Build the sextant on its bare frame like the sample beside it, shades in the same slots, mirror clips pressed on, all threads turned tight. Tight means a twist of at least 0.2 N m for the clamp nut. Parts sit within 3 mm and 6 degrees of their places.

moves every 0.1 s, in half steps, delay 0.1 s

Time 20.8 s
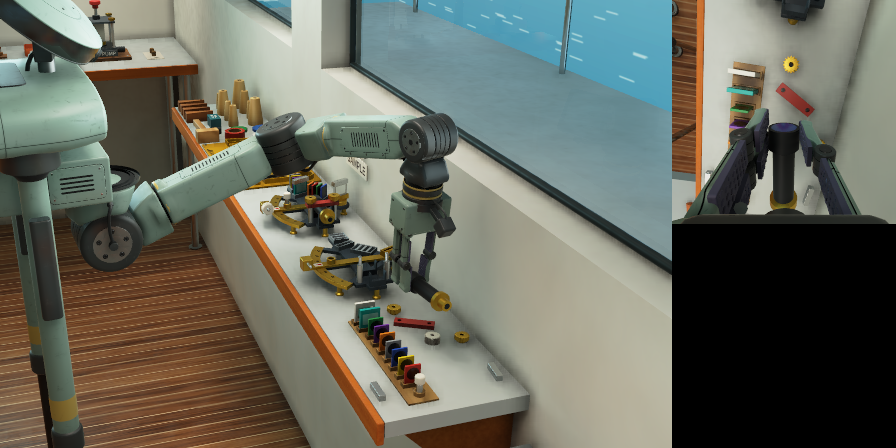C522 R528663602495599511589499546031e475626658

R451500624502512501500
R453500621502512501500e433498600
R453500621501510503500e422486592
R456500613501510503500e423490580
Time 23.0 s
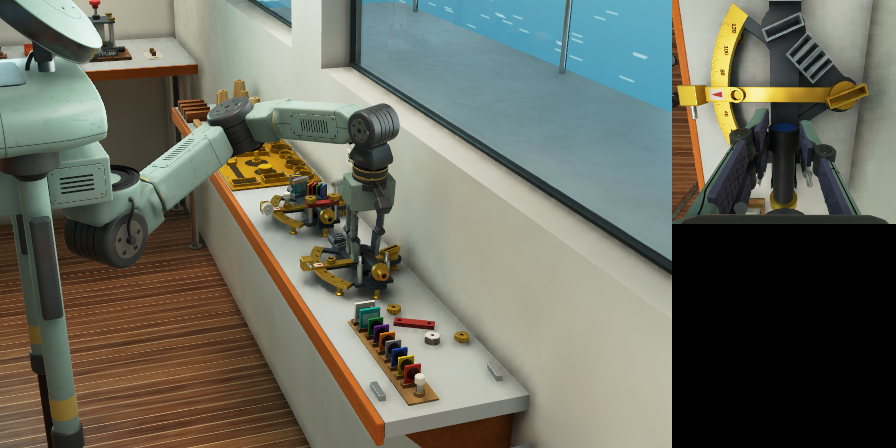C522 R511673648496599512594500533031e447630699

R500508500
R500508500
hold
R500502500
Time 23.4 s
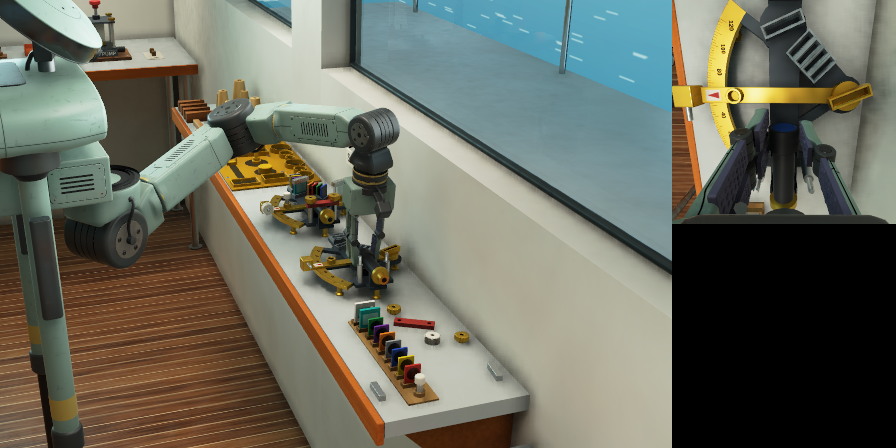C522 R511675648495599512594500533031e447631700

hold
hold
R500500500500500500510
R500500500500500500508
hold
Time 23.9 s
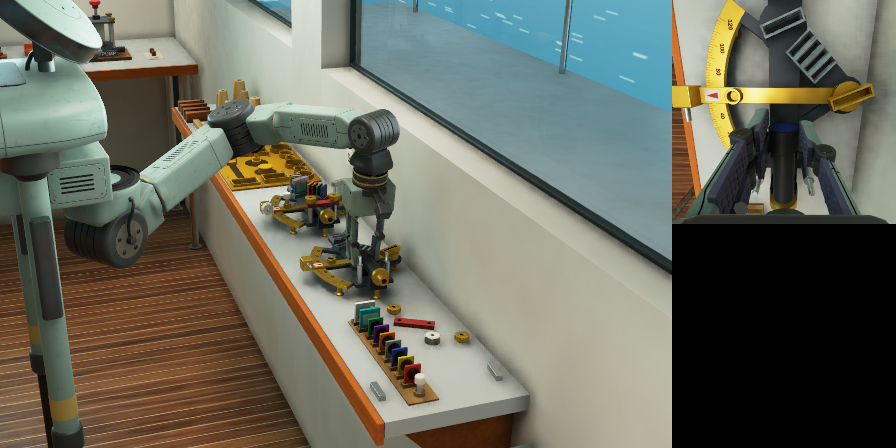C522 R511675648495599512594500533031e447631700

hold
R500496500
R500486500
R500470500
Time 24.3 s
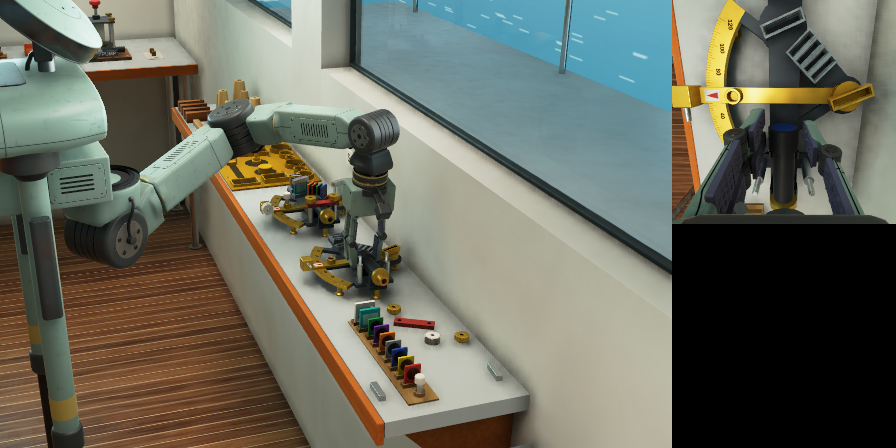C522 R511675648495599512594500533039e447631700

R500450500
R500438500
R502448497500506500500
R505470489500514500490
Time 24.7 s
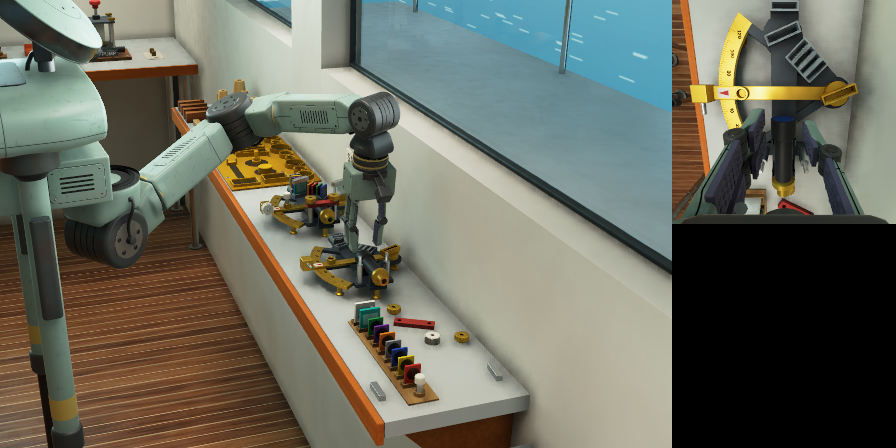C522 R511666648496599512594500533039e447627698

R512490476498534499500
R519496462497554498500
R526500448496574499500e529502476
R532500437494590501500e532494468
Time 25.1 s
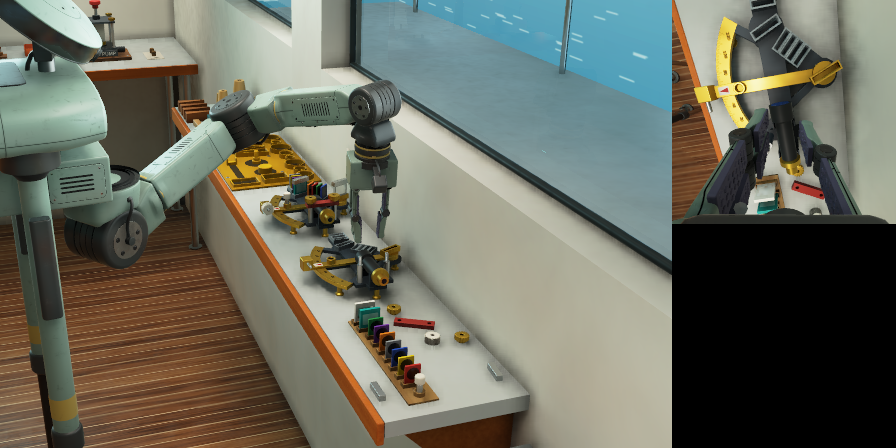C522 R513661643499599511599500510029e450626695

R535500432494596501500
R535502432494598501500
R535502432495598504500
R533502431497598505500e540504452
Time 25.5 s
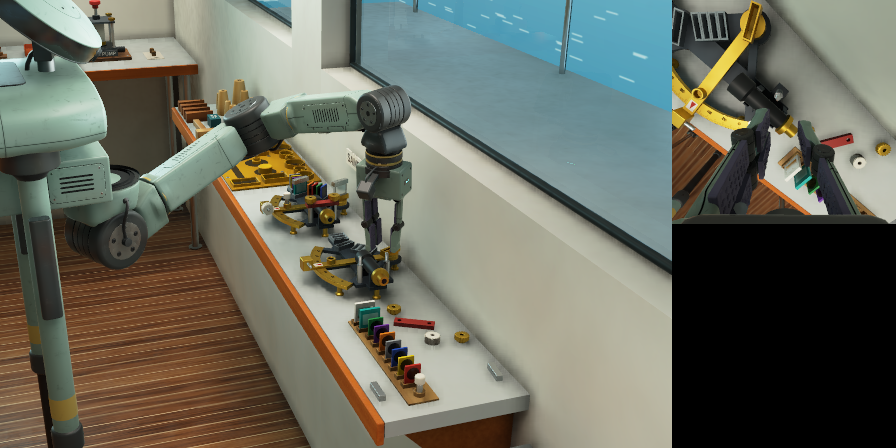C522 R520661630504600506584500446029e458628688

R533510431497598505500e536500452
R532522432497596505500e539512451
R530544438497590505500
R526562445498580503500e531528466
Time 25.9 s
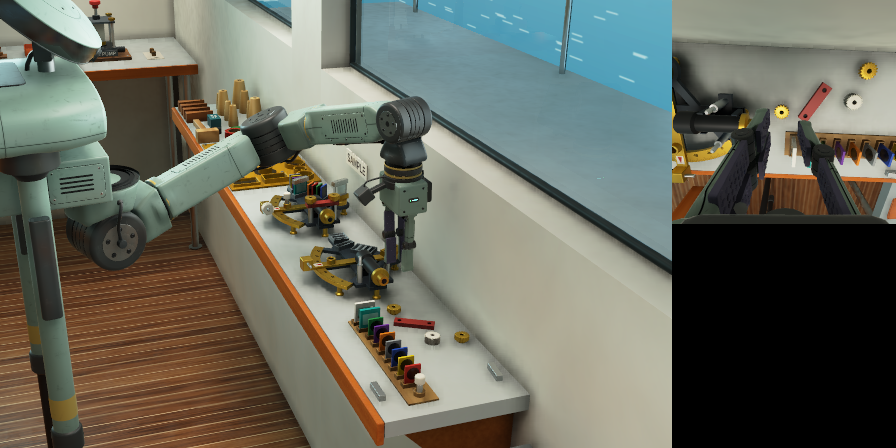C522 R527664615502600501529501404029e467629677

R520572458499562502500e518516478
R513568475500540500500
R505550489500520500500
R502532497
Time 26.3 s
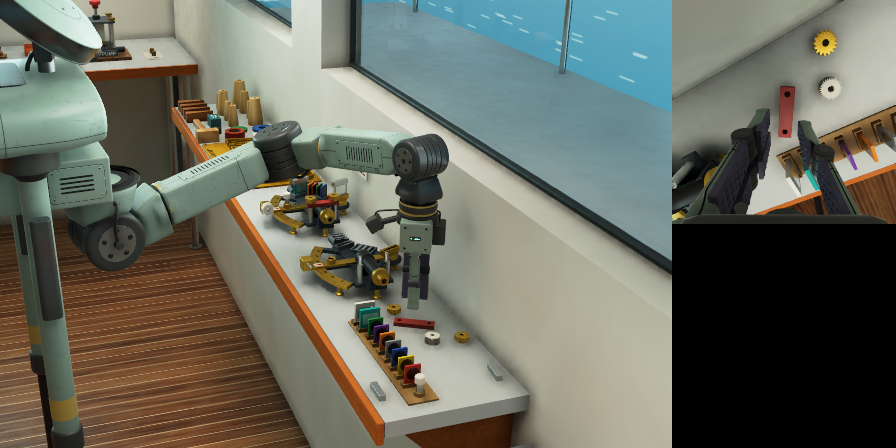C522 R531677606500600500483500401029e472634672

R500512500
R500504500
hold
hold
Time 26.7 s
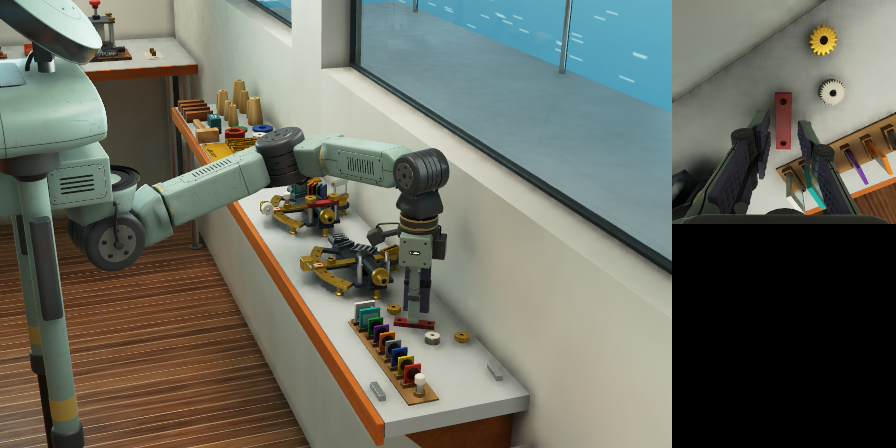C522 R532682605500600500480500402029e473637672

R500506500
R499514502
R501518503
R502518501
hold
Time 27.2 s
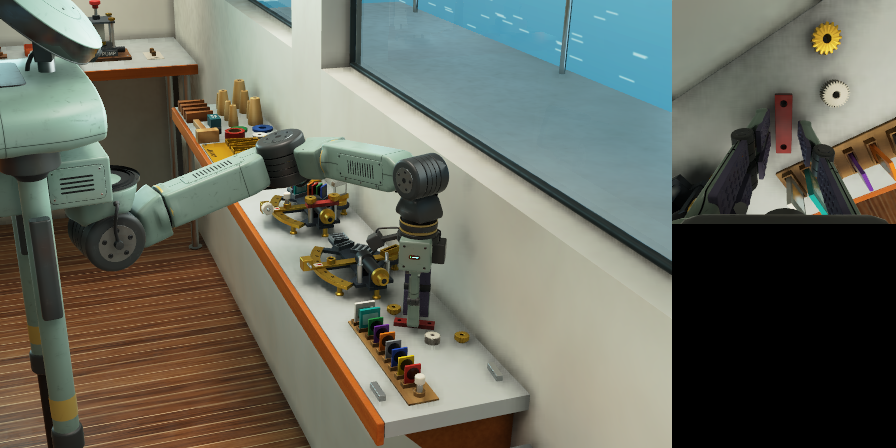C522 R532684606500600500481500402029e473638672

R500504500
hold
R500502500500500500482
hold
hold
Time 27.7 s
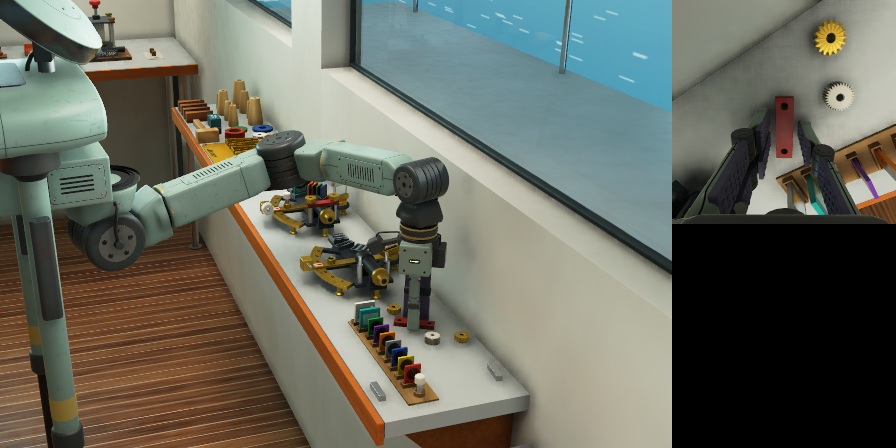C522 R532686606500600500481500402029e473639673

hold
hold
hold
R500498500500500500492
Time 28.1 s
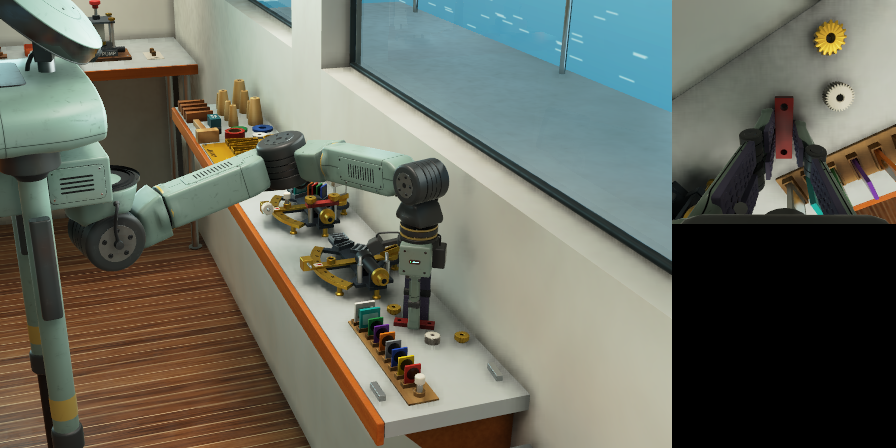C522 R532686606500600500481500402018e473639673

hold
hold
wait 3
R500488500
R499470502500498500500
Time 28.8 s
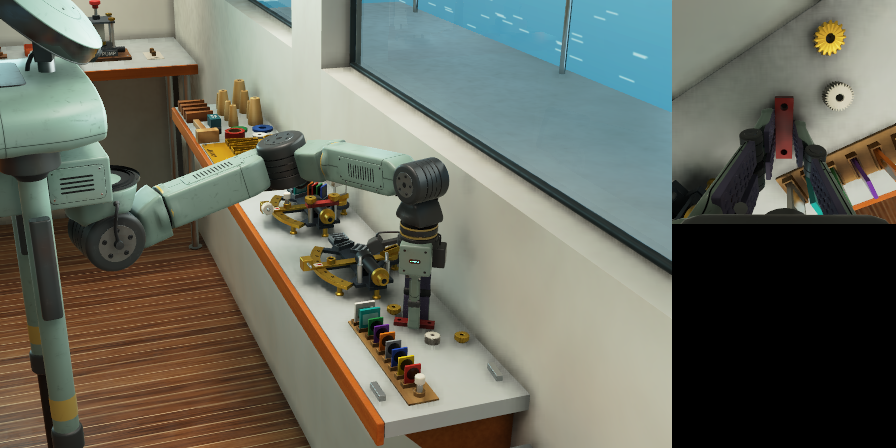C522 R532686606500600500481500402017e473639673

R492442512500494500500
R483422527500486500500
R470416554500474500500
R457424580500462500500
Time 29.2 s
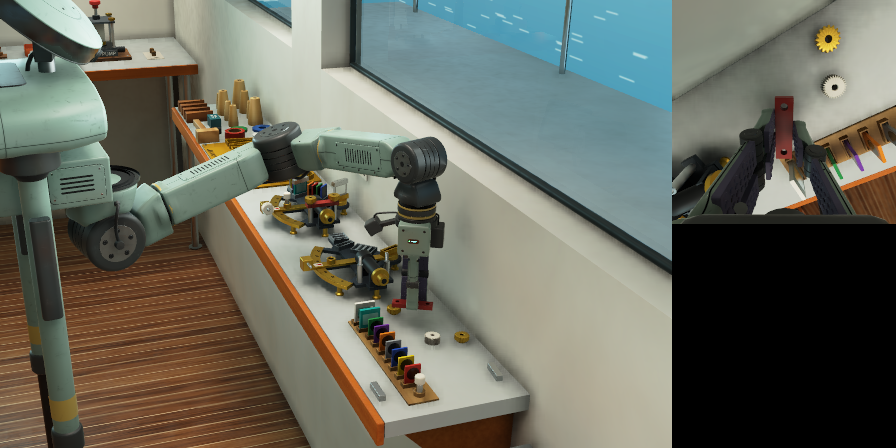C522 R530675608500600500485500401017e471633674

R448450596499454502500
R445474601501450503500
R450492587501456503500
R462498566502468501500
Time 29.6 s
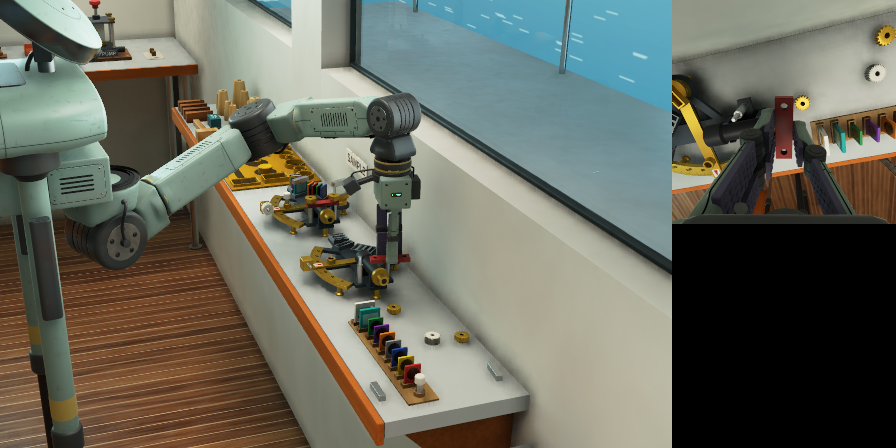C522 R520663627501600500517500401017e458627688

R478502538502482501500
R491504516501492503500
R497508505
R499510502500498500500
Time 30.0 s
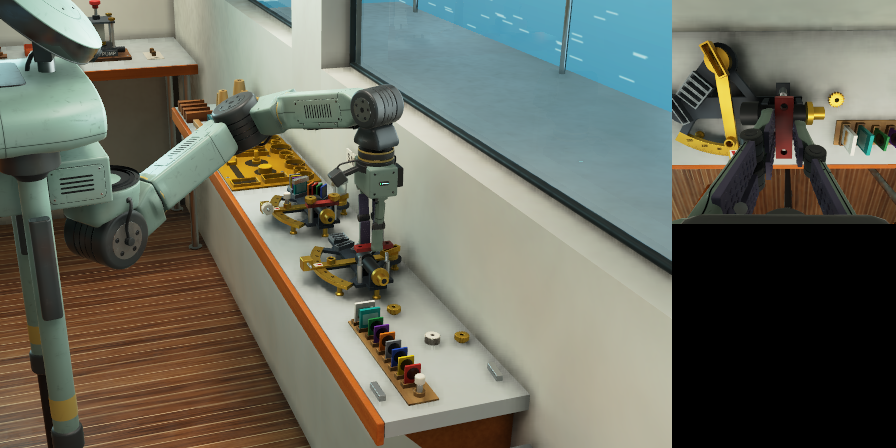C522 R515663636500600500532500405017e450626695

hold
hold
hold
R502502501
R503504499
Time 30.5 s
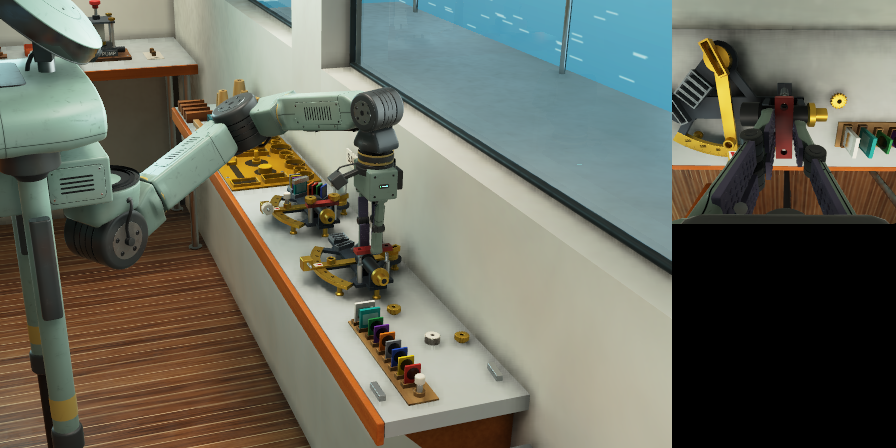C522 R515664636500600500533500406017e450627695

R503506499
R501506498
R500506500
R500508500
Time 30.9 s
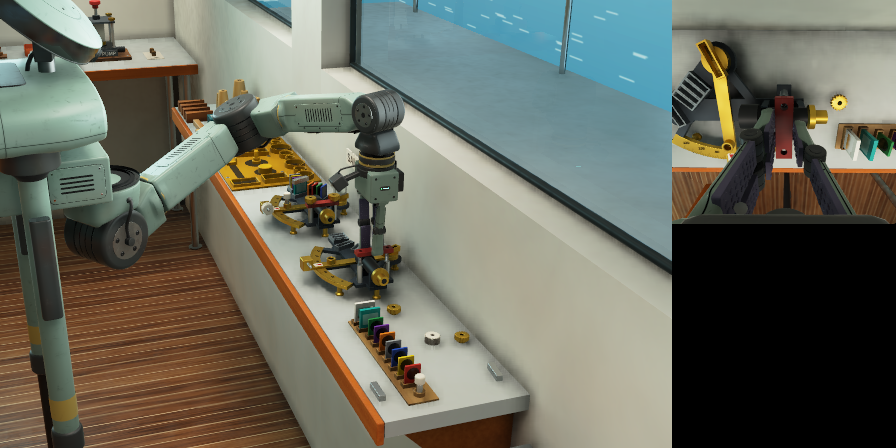C522 R515666636500600500533500406017e451627695

R500510500
R500512500
R500510500
R500510500
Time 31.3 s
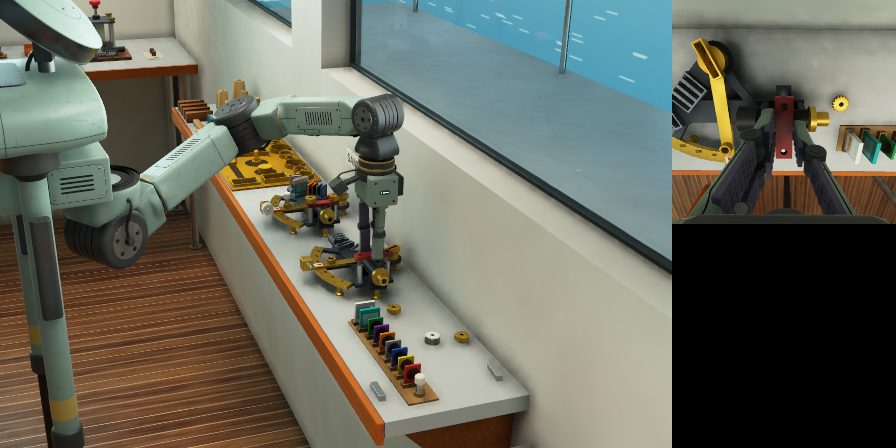C522 R515668636500600500533500406017e451628696

R500512500
R500512500
R500508500
R500504500
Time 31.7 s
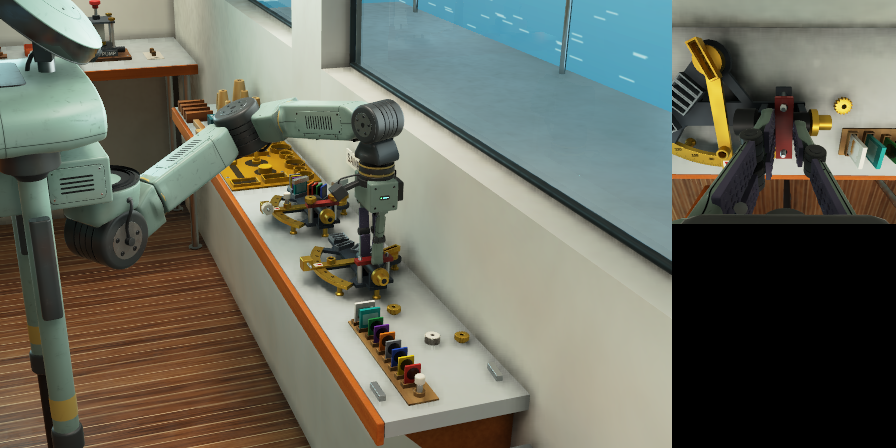C522 R515670636500600500533500406017e451630696

hold
hold
R500502500499500502510
R500502500499500502508
R500502500500500500500
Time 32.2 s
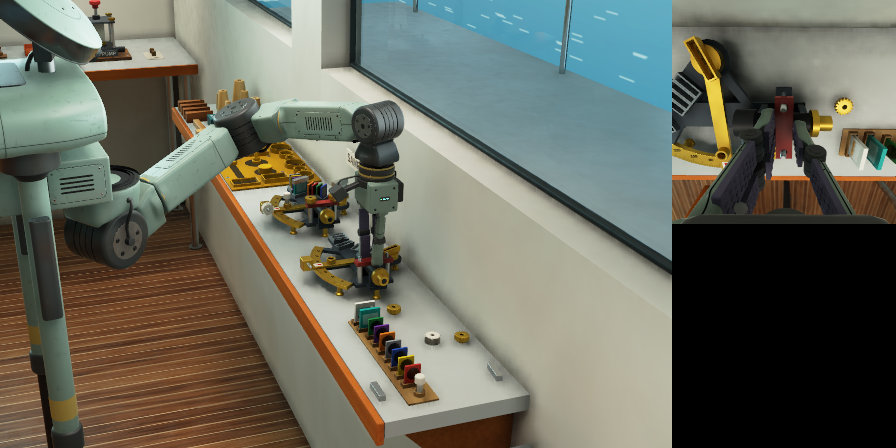C522 R515670636500600500533500406018e451630696

hold
R500492500
R500478500
R500464500
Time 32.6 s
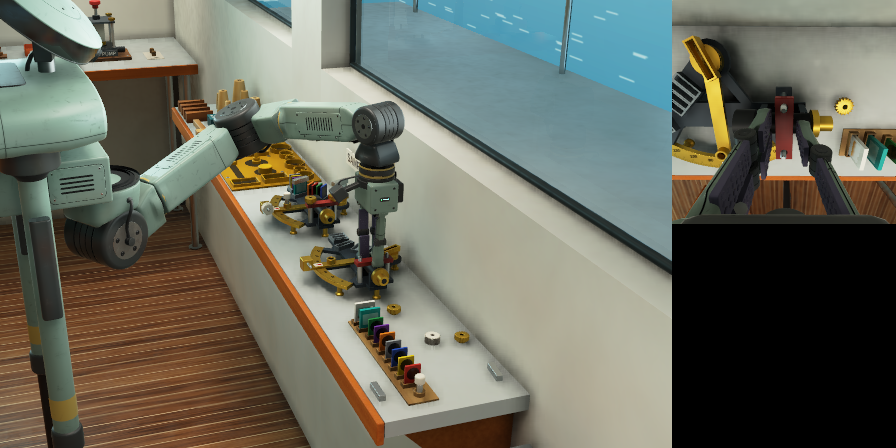C522 R515670636500600500533500406026e451630696

R500452500
R505456493500500500512
R513476485501502498500
R528500463502502497500
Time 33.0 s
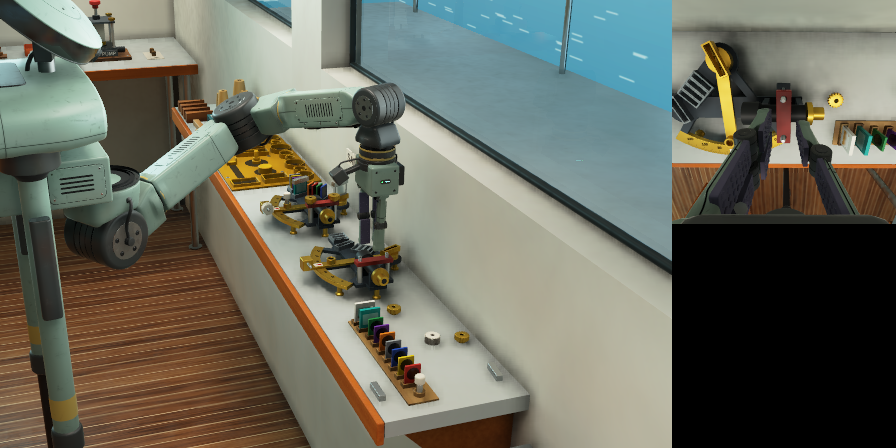C522 R515661636500600500533500406026e451626694

R547516440503502492500
R563530417502502490500
R576540401504504488500
R580548395505504486500
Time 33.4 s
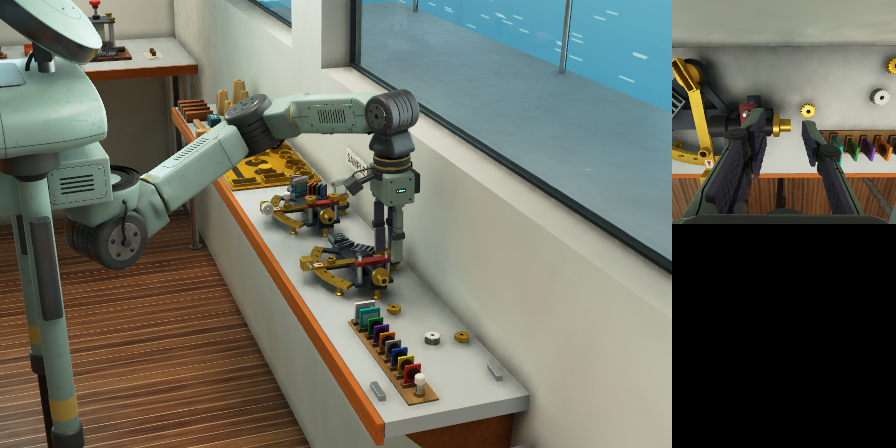C522 R524664624504600501531500405038e460626685

R581550393503504485500
R576548397503502485500
R567546410502502487500
R552536432502502490500
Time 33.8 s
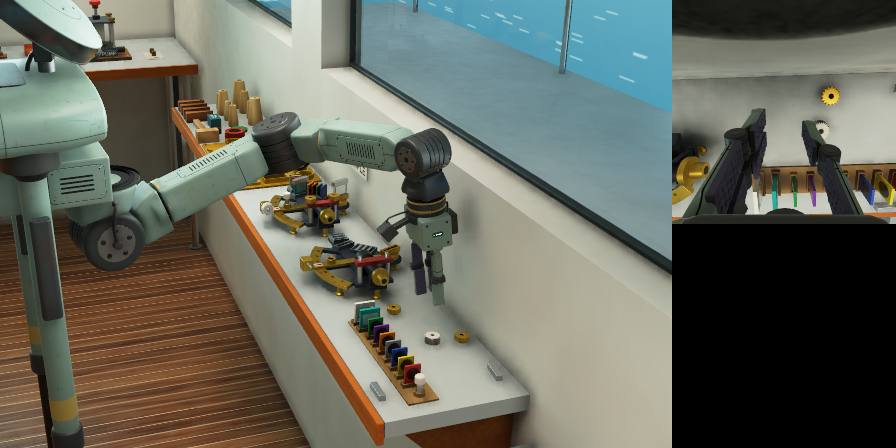C522 R541674603512599504529501404038e473629666

R535526456501502491500
R518514478
R507506493
hold
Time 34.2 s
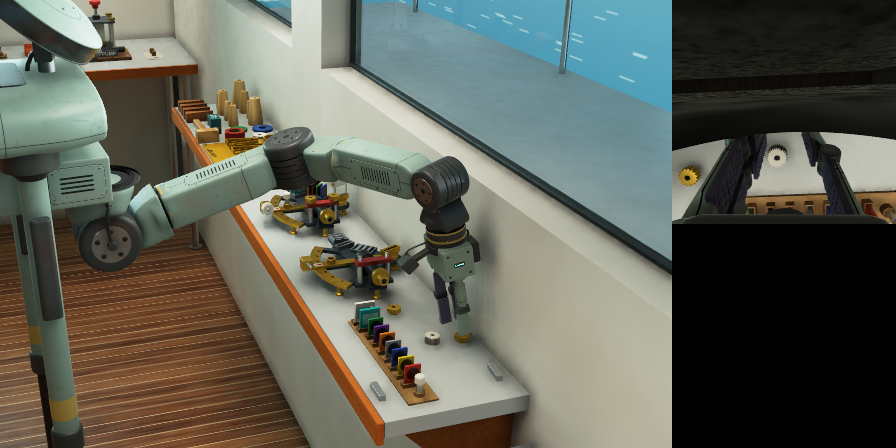C522 R548680592518598506528500404038e478632655

hold
hold
R502508501
R504518501
R506524502
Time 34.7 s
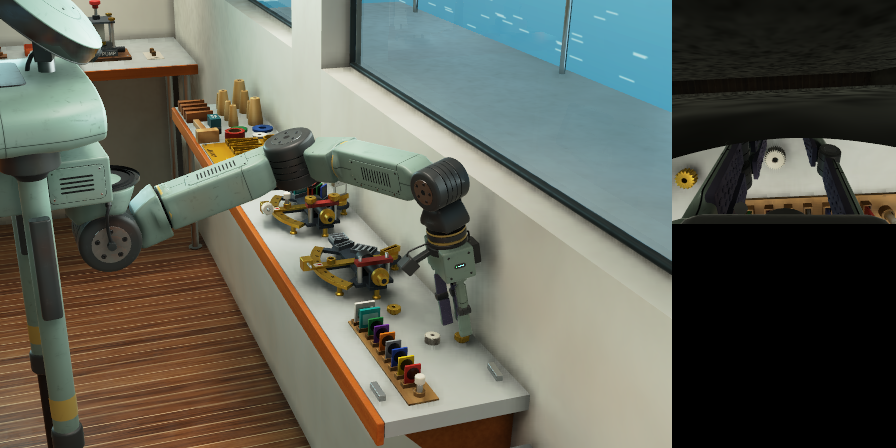C522 R549680592518598505528500404038e478633656

R506522502
R503516502
R502508501
hold
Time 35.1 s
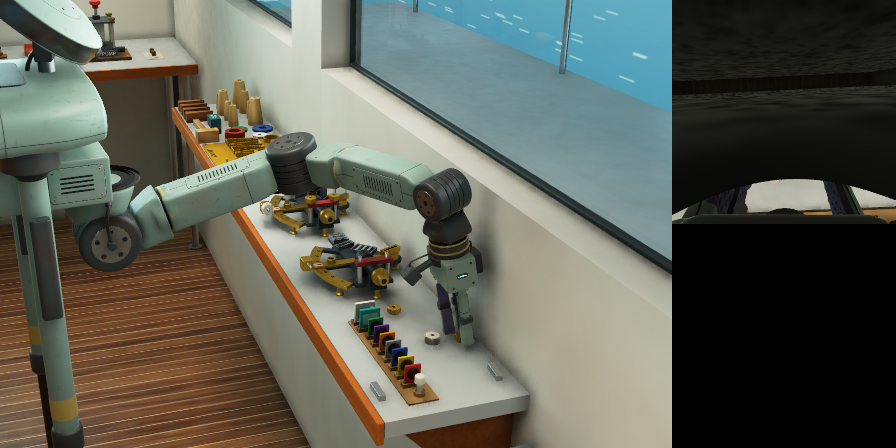C522 R550685592518598505528500404038e479635656

R500500500500500500478
hold
hold
hold
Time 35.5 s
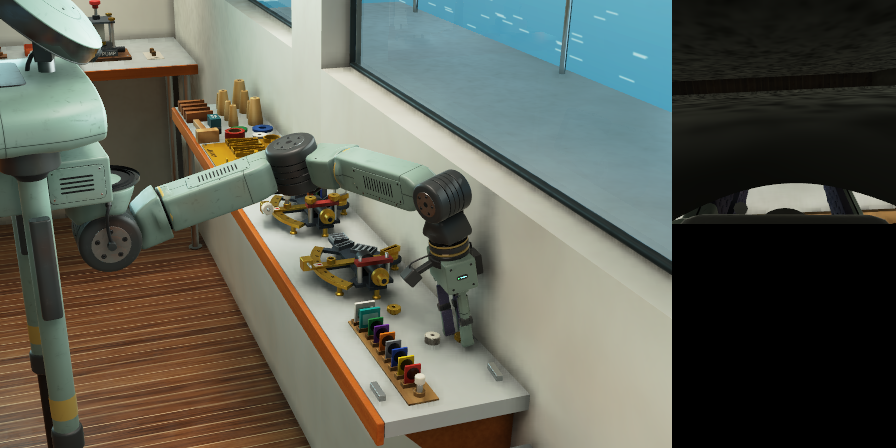C522 R550685592518598505528500404033e479635656

hold
hold
hold
hold
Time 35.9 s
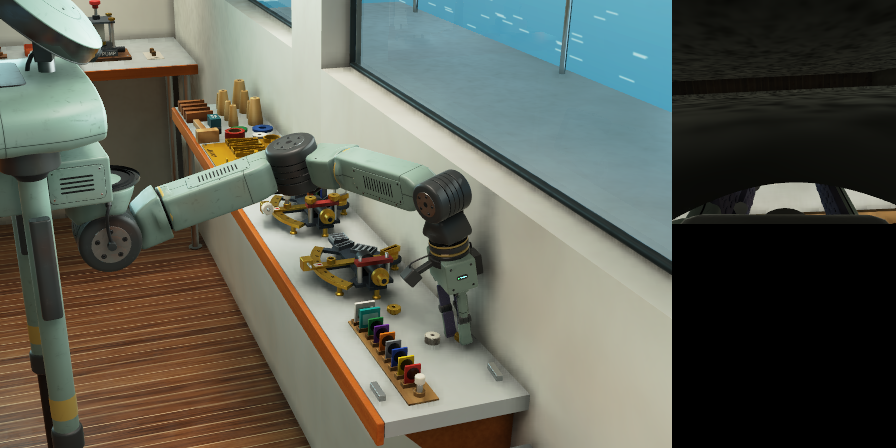C522 R550685592518598505528500404023e479635656

R500500500500500500490
hold
hold
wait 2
R500486500
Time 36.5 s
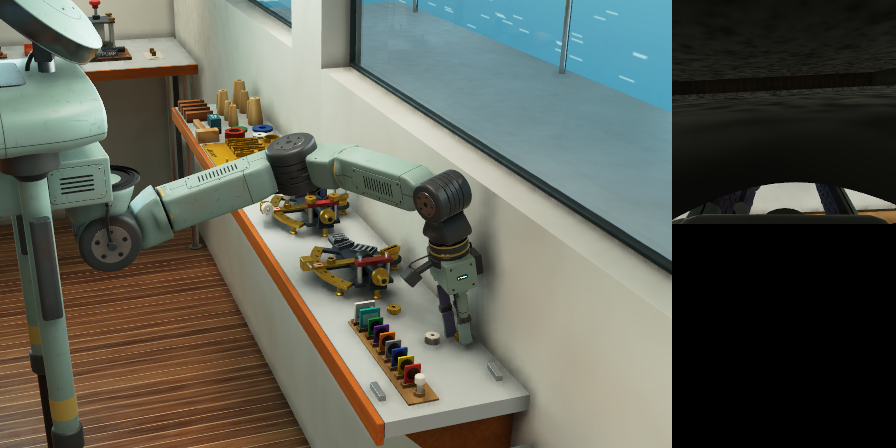C522 R550685592518598505528500404023e479635656

R499470502
R492444512
R483422525
R467410550500498500500
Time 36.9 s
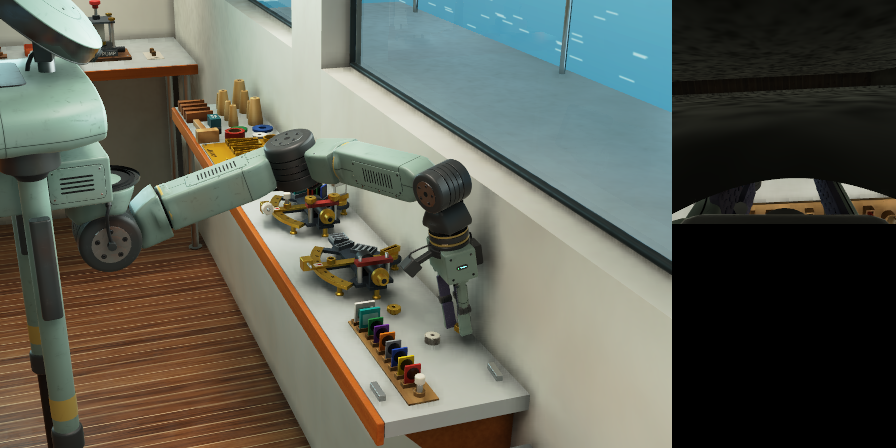C522 R549679593518598505528500404023e478632656

R452412576
R437434598501496503500
R430458608501496503500
R427482612
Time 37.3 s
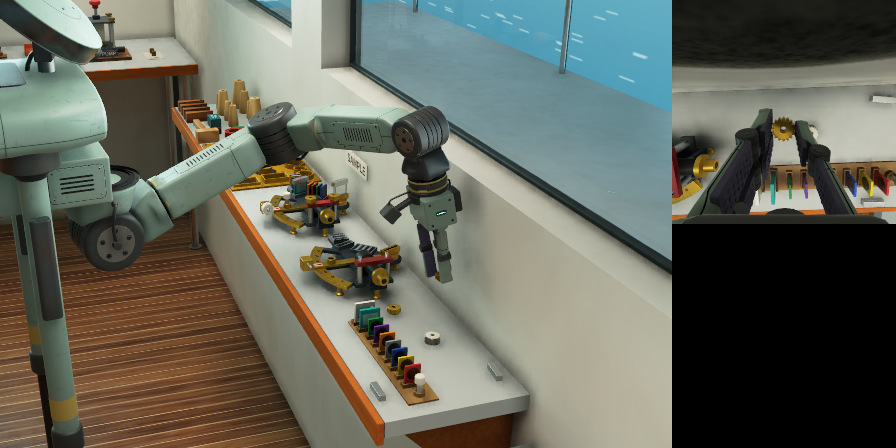C522 R540661608519598505529500404023e469623669

R428494611501496503500
R437500598
R449502581
R463510557500498500500
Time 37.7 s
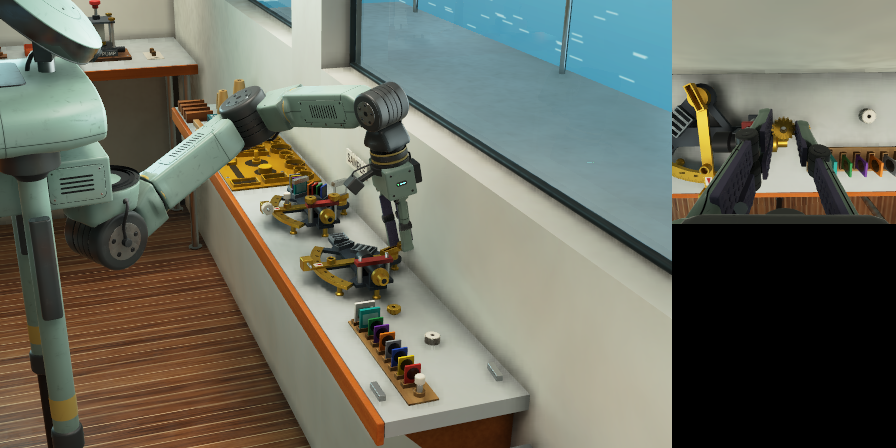C522 R526659630518598506532500405023e454622689

R478518531500498500500
R491524513
R498522503
R500514500
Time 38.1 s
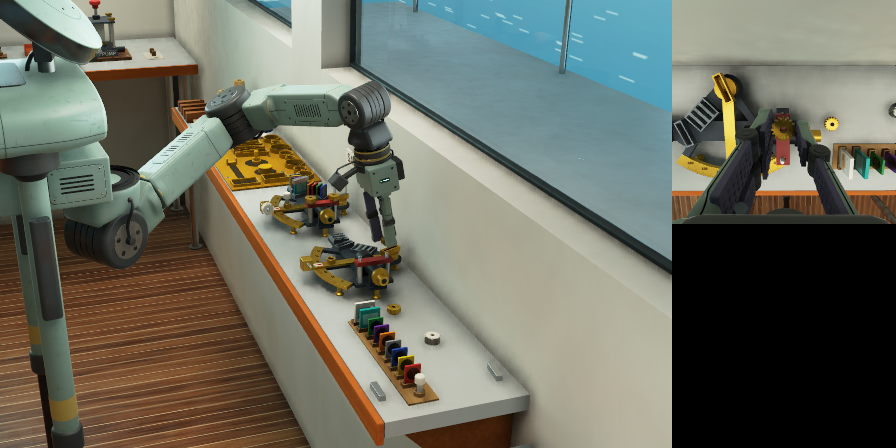C522 R520662638518598506533500405023e447624696

hold
hold
hold
R500502500
R499506502
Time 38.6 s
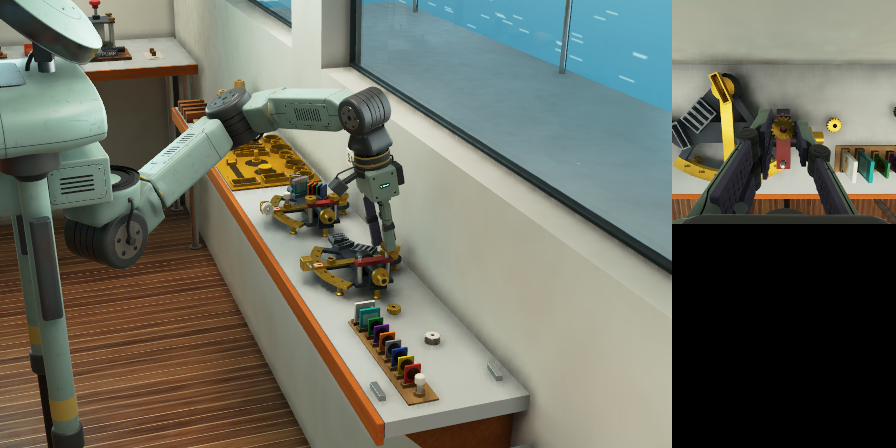C522 R520664638518598506533500405023e447625697

R501510503
R502510501
R500510500
R498508499
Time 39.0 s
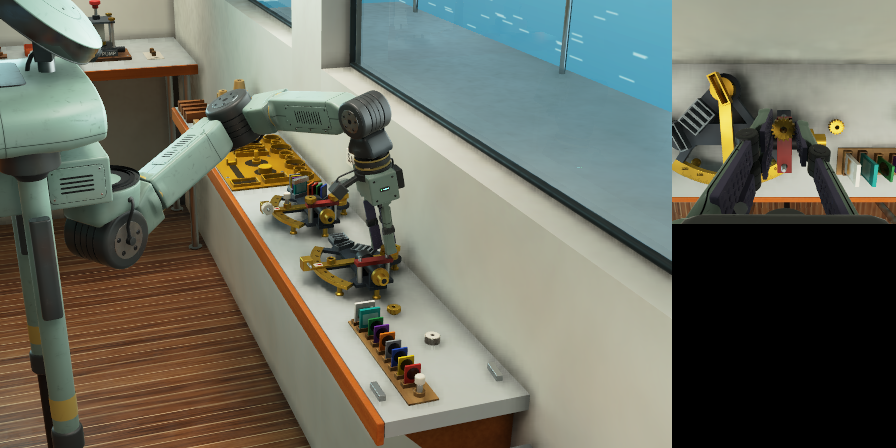C522 R520665638518598506533500405023e447625697

R500508500
hold
R500500500
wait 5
R500500500502500501510
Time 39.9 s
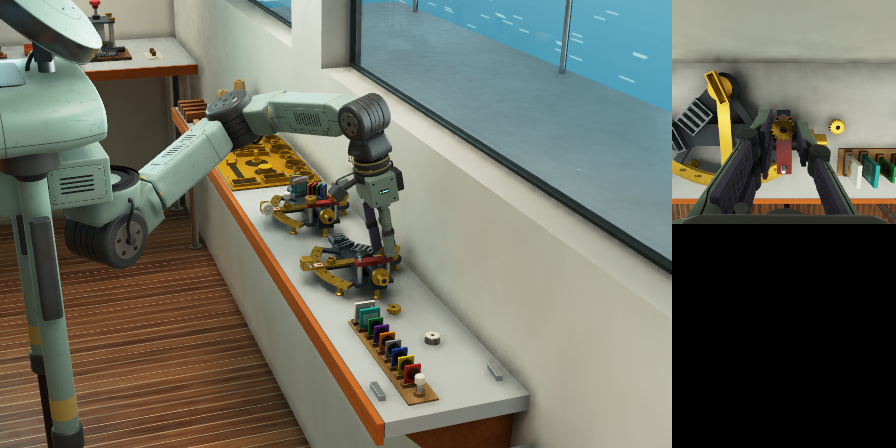C522 R520666638518598506533500405023e447626697

R500500500502500501508
hold
hold
R502500501497500505500
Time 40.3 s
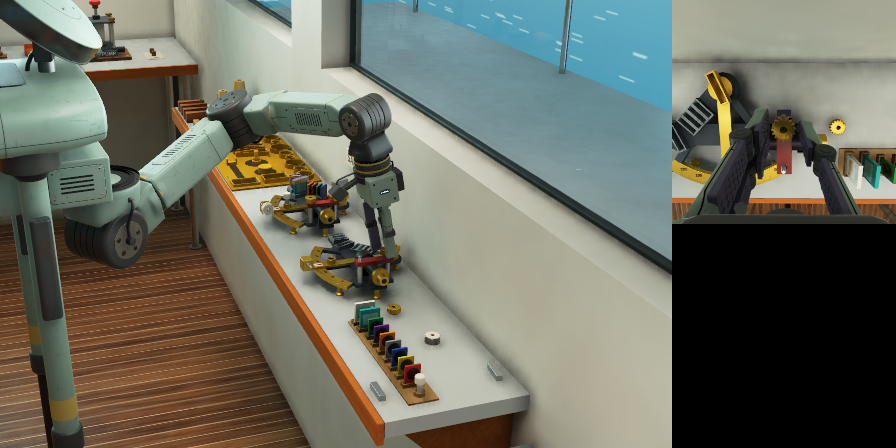C522 R520666638518598507533501405031e447626697

R503500502494500515500
R505502503492500522500
R504502501493500524500
R503502502494482520500
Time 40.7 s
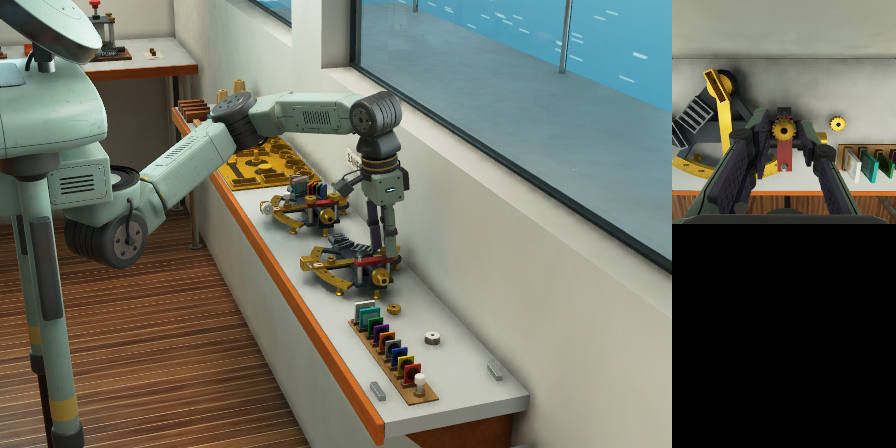C522 R521666639509600503533500405031e450627695

R502500501496452509500
R499500502499428502500
R500500500501420498500
R500500500501436498500
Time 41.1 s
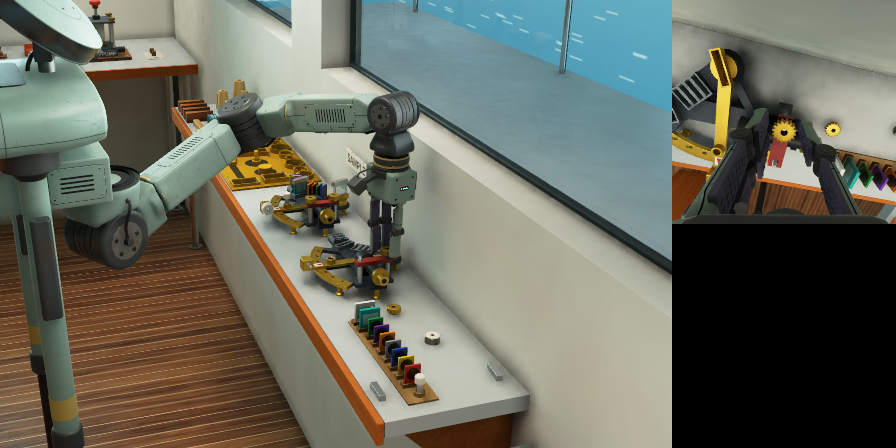C522 R521667639499600500559501419031e452626693

R500500500500468500500
hold
hold
hold
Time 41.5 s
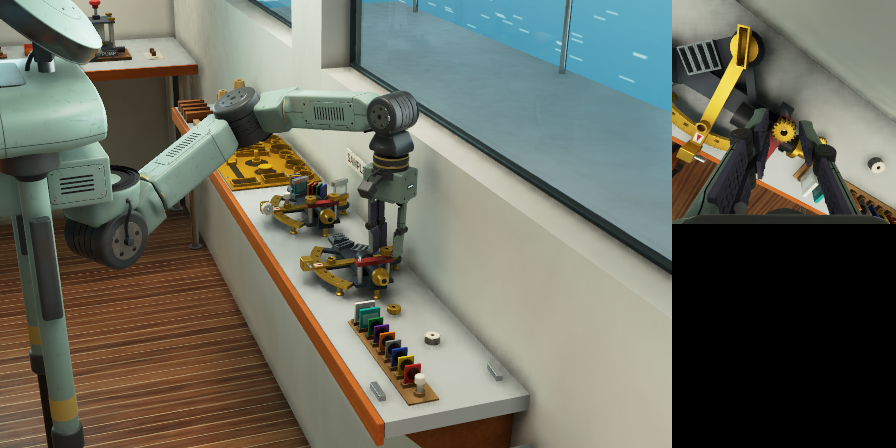C522 R521667639499600501580501440031e451623692

R500500500500550500484
R500500500500600500500
R500502500500622500500
R500500500499626502500
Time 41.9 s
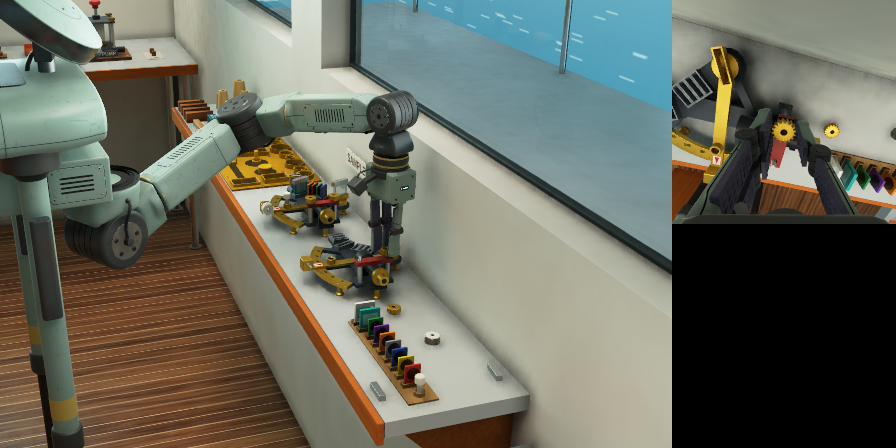C522 R521666639500600501546501411024e452626693

R500500500499624502500
R499500502500608500507
R499500502500528500500
R499502502500440500500e490480500
